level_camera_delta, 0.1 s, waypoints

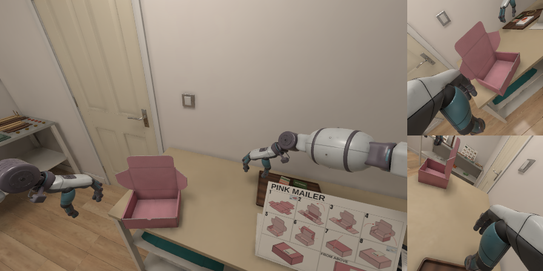R 273 613 638, -1 100 0, -84 -1 54, 69, tips 21 13 153, 30 103 154, 6 103 154. L -454 557 400, -3 100 -8, -46 -9 -88, 62, tips 21 -17 154, 30 -99 155, 6 -99 155. Base. Camera 1543, 0 52 85, 100 0 0

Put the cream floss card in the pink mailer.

R640521524500500500501t500500500i500500500m500500500 L500499501500499499501t500501500i500499500m500499500 B500500500
